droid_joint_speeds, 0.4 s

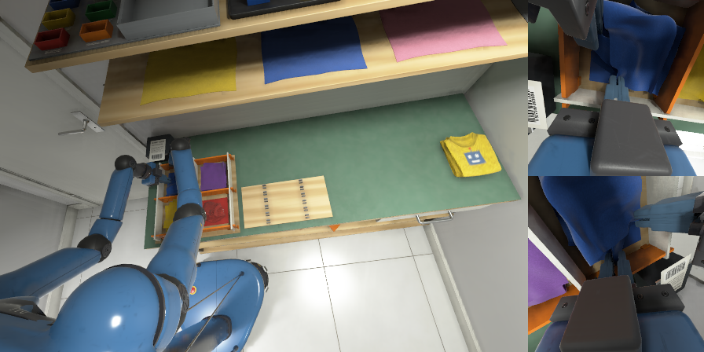R joints -14 34 51 23 -78 -165, 624 4 43, 5 40 -91, 7 91 40, 11. L joints -10 23 72 14 -89 -79, 575 73 37, 4 -26 -97, -100 -2 -3, 2. Torso joints 705. Base. Camera 114 -463 1044, 39 7 -92, -8 -99 -11

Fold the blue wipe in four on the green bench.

[0.00, 0.01, 0.00, 0.00, -0.01, 0.00, 0.94, 0.00, 0.01, -0.01, 0.00, -0.01, 0.00, 1.00, 0.085, 0.000, 0.000, 0.000]
